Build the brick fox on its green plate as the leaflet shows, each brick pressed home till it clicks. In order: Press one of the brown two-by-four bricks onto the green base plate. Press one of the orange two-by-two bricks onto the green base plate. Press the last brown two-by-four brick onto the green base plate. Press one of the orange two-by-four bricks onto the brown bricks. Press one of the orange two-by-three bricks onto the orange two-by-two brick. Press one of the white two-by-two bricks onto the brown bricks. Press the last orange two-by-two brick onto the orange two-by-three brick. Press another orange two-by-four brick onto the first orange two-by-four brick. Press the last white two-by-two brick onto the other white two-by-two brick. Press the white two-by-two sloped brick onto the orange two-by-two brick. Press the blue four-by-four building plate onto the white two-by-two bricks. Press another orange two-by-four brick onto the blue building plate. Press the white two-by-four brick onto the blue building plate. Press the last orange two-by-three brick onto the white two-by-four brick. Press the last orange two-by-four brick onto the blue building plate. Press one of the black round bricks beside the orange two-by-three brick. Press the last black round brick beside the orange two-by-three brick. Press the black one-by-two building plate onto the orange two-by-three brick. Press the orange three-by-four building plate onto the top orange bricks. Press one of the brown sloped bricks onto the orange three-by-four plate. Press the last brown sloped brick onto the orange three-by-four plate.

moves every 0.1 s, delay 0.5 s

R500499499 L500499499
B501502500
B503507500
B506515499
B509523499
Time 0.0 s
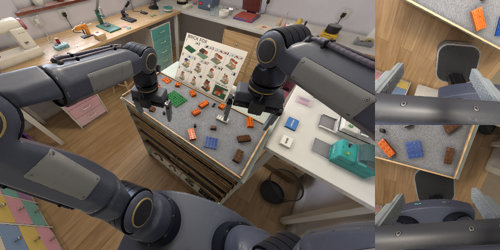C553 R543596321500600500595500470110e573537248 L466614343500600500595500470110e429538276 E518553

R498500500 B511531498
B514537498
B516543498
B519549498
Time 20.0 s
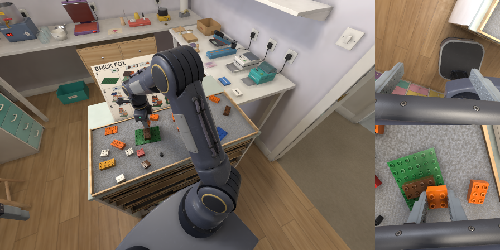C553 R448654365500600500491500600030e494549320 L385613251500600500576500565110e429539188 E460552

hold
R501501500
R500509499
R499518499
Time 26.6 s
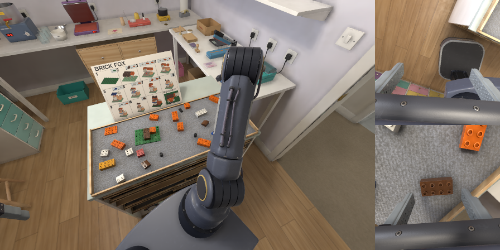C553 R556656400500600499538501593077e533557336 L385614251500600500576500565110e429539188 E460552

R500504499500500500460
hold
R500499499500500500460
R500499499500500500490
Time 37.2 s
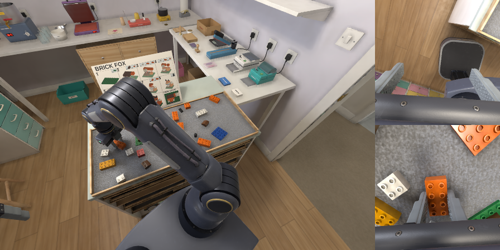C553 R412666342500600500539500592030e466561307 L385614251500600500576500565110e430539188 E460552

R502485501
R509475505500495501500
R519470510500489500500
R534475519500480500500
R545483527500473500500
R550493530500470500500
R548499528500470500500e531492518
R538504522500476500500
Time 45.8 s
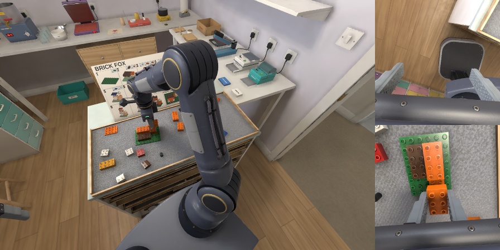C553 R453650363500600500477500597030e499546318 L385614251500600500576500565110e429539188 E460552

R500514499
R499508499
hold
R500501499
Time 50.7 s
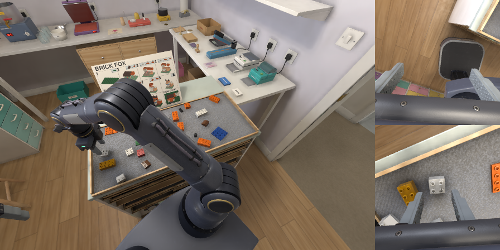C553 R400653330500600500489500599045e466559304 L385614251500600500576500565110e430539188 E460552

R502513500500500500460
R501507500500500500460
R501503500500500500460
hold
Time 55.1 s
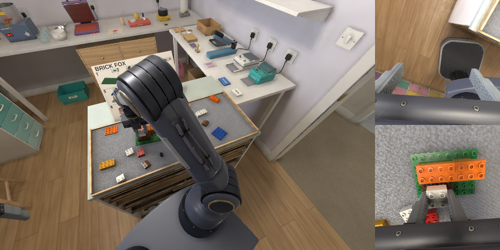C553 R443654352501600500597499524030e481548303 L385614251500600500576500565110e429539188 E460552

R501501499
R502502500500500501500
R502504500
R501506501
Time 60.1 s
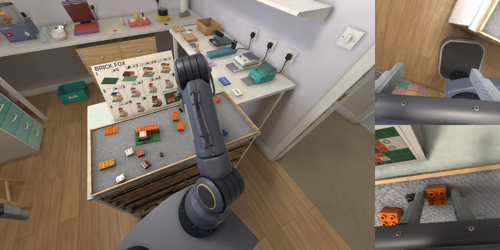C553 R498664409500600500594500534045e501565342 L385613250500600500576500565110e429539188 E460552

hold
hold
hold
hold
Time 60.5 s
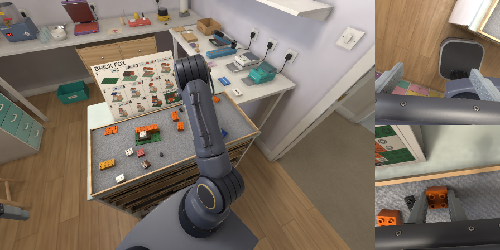C553 R498665409500600500594500534030e501566342 L385613250500600500576500565110e429539188 E460552

R500493499
R499485498e497494494
R493475492
R485470482500501500500
R474473470500502500500
R465480459500503500500
R461487455500503499500
R459492454499503500500
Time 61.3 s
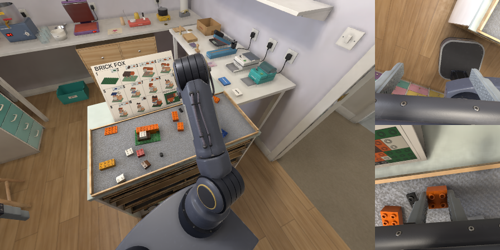C553 R497661409500600500594500534030e501565341 L385613250500600500576500565110e429539188 E460552

R459495453499503500500
R459498453500503500500e485488470
R460498454500503500500e484491471
R463498457500503500500e486493474
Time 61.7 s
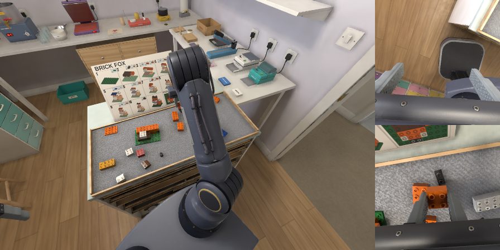C553 R485652396500600501595500530030e498555330 L385614250500600500576500565110e429539188 E460552

R471499466e490496481
R480499477499501501500e493498487
R491500489499501501500e496499494
R498499496e499500499
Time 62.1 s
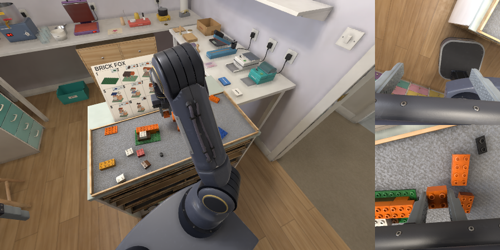C553 R468650376500600500596499526030e493548317 L385614251500600500576500565110e429539188 E460552

hold
R501499500
R501501500
R501507500
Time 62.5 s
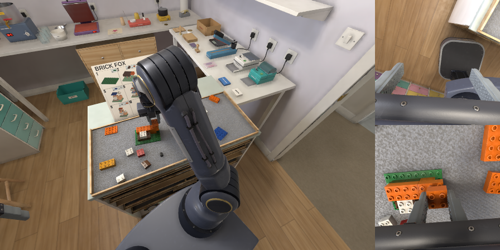C553 R456650364500600500597500524030e489546308 L385614251500600500576500565110e429539188 E460552

R501512500
R501510501
R502505501
R500501501
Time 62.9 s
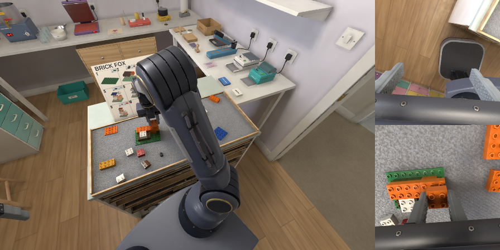C553 R456650363500600500597500523030e489546308 L385614251500600500576500565110e429539188 E460552

R499500501
R499500499
R499501498
R500503498
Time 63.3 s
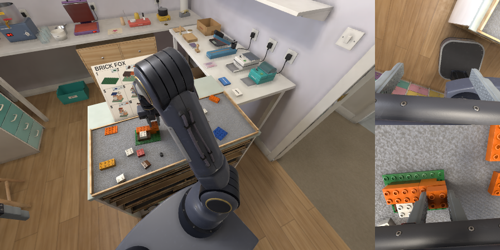C553 R456653364500600500597500523030e487547309 L385614251500600500576500565110e429539188 E460552

R502505498
R501508498
R501509499
R501508499
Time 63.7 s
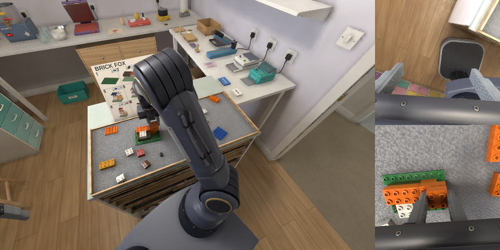C553 R456653364500600500597500523030e486547310 L385614251500600500576500565110e429539188 E460552

hold
hold
R501503499
R501499499500500500511
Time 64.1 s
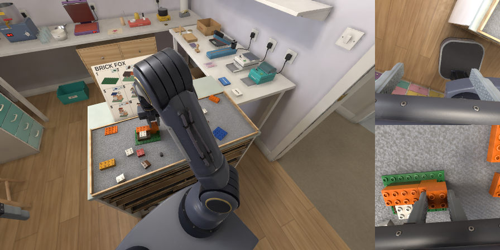C553 R456654364500600500597500523030e486548310 L385614251500600500576500565110e429539188 E460552

hold
hold
hold
hold
hold
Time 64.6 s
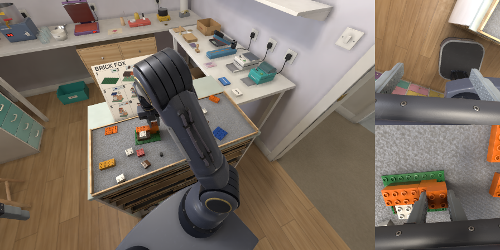C553 R456654364500600500597500524030e486548310 L385614251500600500576500565110e429539188 E460552

R501497500
R501487500
R502476500
R506469504
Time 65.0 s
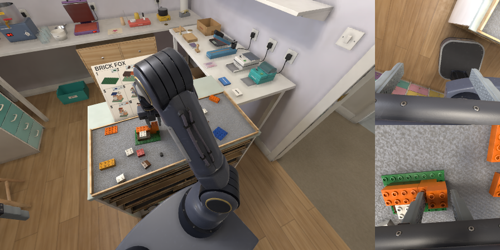C553 R456654364500600500597500524041e487547310 L385613251500600500576500565110e429539188 E460552

R513469512500501500504
R526484526
R538503539500502500500
R543518543500503500500
R541524540e499516531
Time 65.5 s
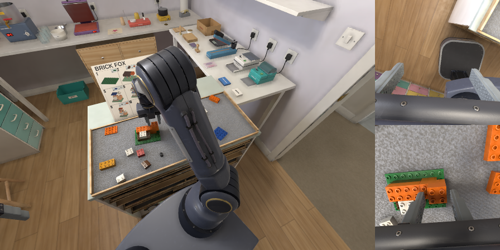C553 R456649364500600500597500523041e489546308 L385613251500600500576500565110e429539188 E460552

R532523531500501500500
R521519520500501500500
R510510509
R504503502
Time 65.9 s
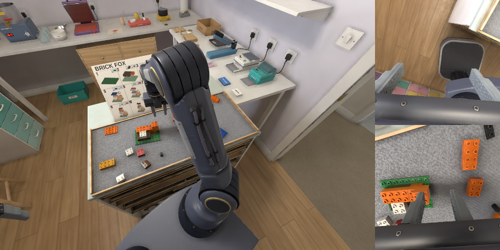C553 R466643374500600500598500522042e495545313 L385614251500600500576500565110e429539188 E460552

hold
hold
hold
hold
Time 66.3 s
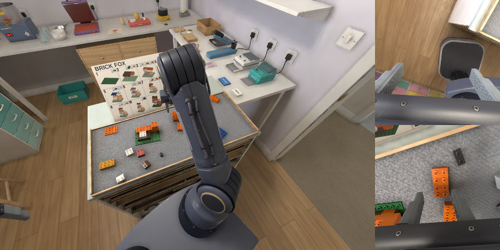C553 R479652388500600499598500519045e495551323 L385614250500600500576500565110e429539188 E460552

R500508500
R500517500
R500522499
R501522499
R501518499
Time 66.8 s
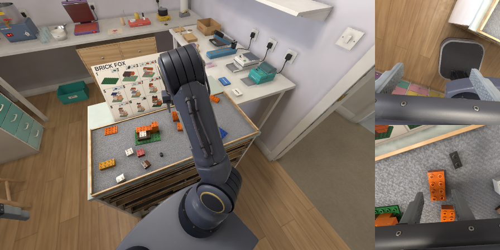C553 R480653388500600500598500519045e495552324 L385614250500600500576500565110e429539188 E460552

R501513499501500500460
R501506499501500500460
R500503499500500500460
hold
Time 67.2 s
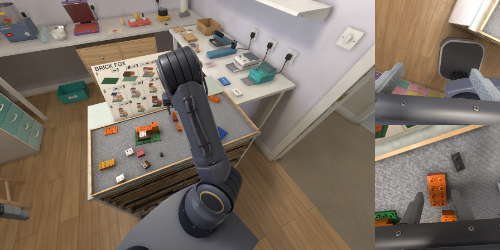C553 R480659389500600500598500519045e493554327 L385614251500600500576500565110e429539188 E460552

R500500500500500500460
R501499500500500500469
hold
hold
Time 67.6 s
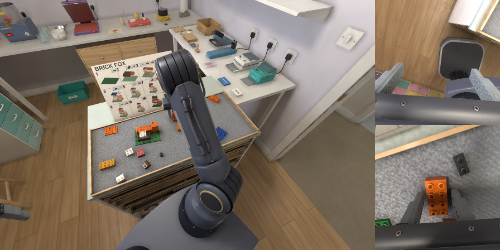C553 R480665388500600500598500519045e492556329 L385614250500600500576500565110e429539188 E460552

hold
hold
R500492499
R499484498500499500500
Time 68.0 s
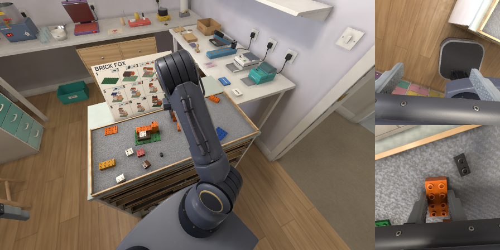C553 R480666389500600500598500519030e492557329 L385614250500600500576500565110e429539188 E460552

R495473495500493500500
R489466490500485500500
R479466484500475500500
R472472479500468500500
R468479477500463500500
R468485476500462500500
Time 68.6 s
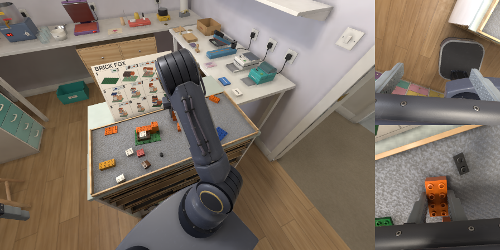C553 R480663388500600500598500520030e492555328 L385614250500600500576500565110e429539188 E460552

R468488475500461500500e499495489
R467489474500460500500
R467492475500461500500
R467495476500462500500
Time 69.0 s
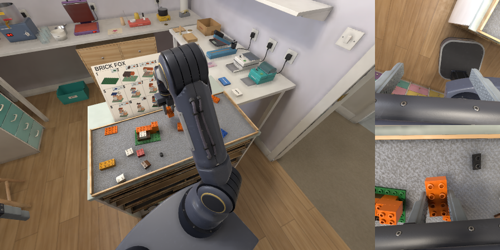C553 R471649382500600500586500551030e496549321 L385614251500600500576500565110e429539188 E460552

R468501476500462500500
R470508477500464501500
R479515483500474501500
R489519490500485500500
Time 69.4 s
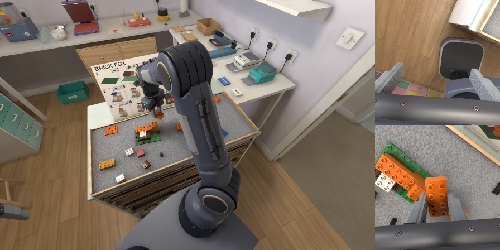C553 R457644372500600500544500590030e497546316 L385613251500600500576500565110e429539188 E460552

R496513496
hold
R501499500500500501500
hold
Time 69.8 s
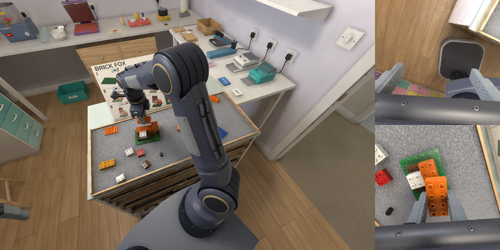C553 R444644362500600500490500600030e494547316 L385613251500600500576500565110e429539188 E460552

hold
R501507500
R502513500500500499500
R502511501
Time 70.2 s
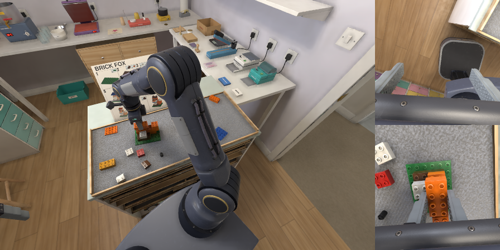C553 R440650360500600500477500597030e491549317 L385613251500600500576500565110e429539188 E460552

R502504501
R501501501
R499501501
R499501499
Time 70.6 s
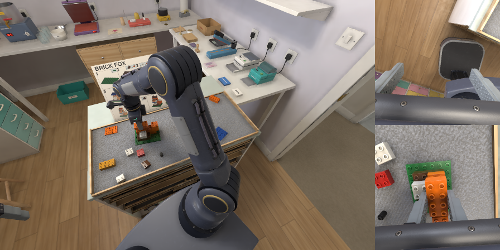C553 R440651360499600500477500597030e491549317 L385613251500600500576500565110e429539188 E460552

R499502498
R501504498
R502507499
R501511499
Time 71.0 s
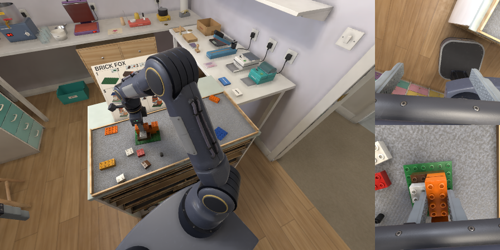C553 R440653360500600500477500597030e490550319 L385613251500600500576500565110e429539188 E460552

R501514499
hold
R501512499
hold
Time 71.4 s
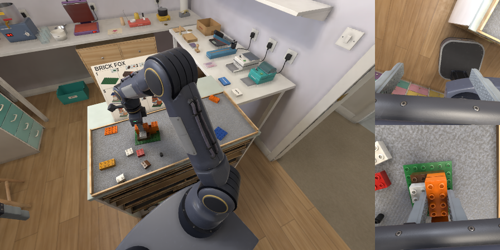C553 R440654360500600500477500597030e489550318 L385614251500600500576500565110e429539188 E460552

hold
R501505499
R501500499499500500511
R501499499
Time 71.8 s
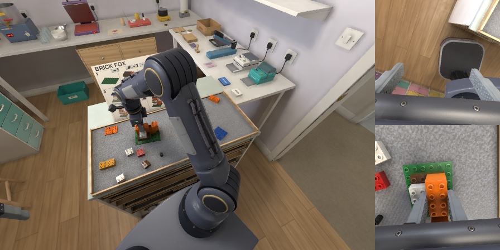C552 R440654361500600501477500597030e489551319 L385614251500600500576500565110e429539189 E460552

hold
hold
hold
hold
R501497500
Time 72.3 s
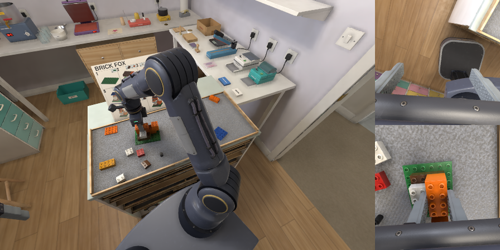C553 R440654360500600500477500597030e490550319 L385613251500600500576500565110e429539188 E460552

R501487500e502495494
R500476499
R498468493501498500500
R495469485500495500504
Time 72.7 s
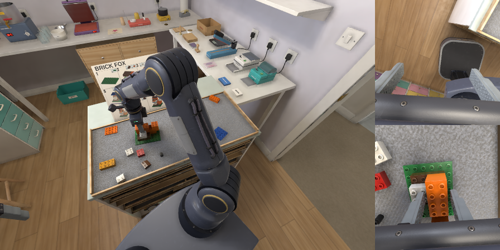C553 R440654360500600500477500597041e490551319 L385613251500600500576500565110e429539188 E460552

R488484469500491500500
R482503455500487500500
R480518448500484500500
R481524450500485500500
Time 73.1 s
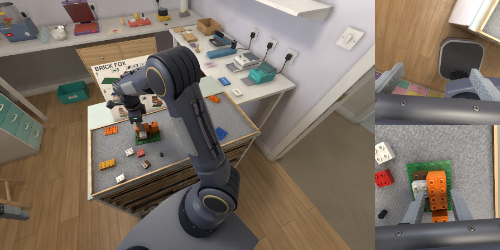C553 R440648360500600500476500597041e491549317 L385614251500600500576500565110e429539188 E460552

R486524461500488500500
R491518475500493500500
R496510488
R500503496499499501500
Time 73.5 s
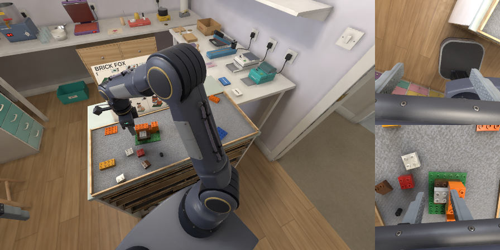C553 R434644346500600500462500593045e493545311 L385614251500600500576500565110e429539188 E460552

hold
R501499500500500500500
hold
hold
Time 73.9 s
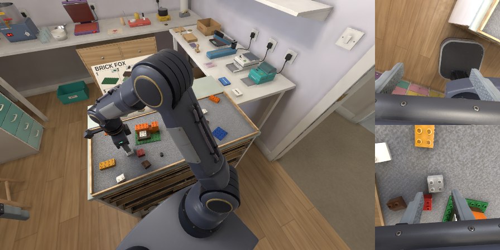C553 R429653331501600500449500586045e487546308 L385614251500600500576500565110e429539188 E460552

R501508500
R501517500500501501500
R502523499
R501522499
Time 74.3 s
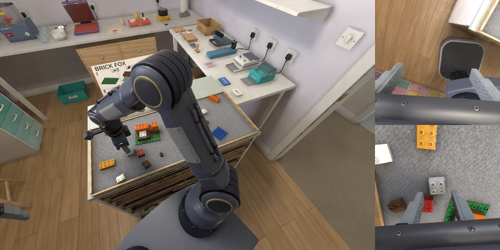C553 R428653331500600500448500586045e486547308 L385614251500600500576500565110e429539188 E460552

R501518499
R501513500500500500460
R501507500500500500460
R501503500500500500460
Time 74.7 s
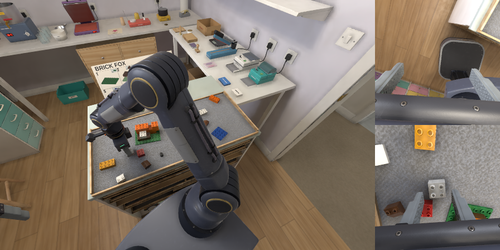C553 R428658331500600500449500586045e485548308 L385614251500600500576500565110e429539188 E460552

R501501499500500500460
hold
hold
hold
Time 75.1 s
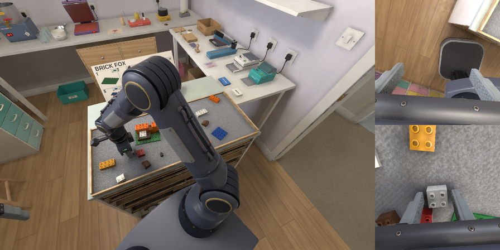C553 R429665331500600500449500586045e481551310 L385614251500600500576500565110e429539188 E460552

hold
R501493499e501497496
R502485500500501500500
R503474502500507500500
R505469506500514500500
R507470509500523500500
R509477512500531500500
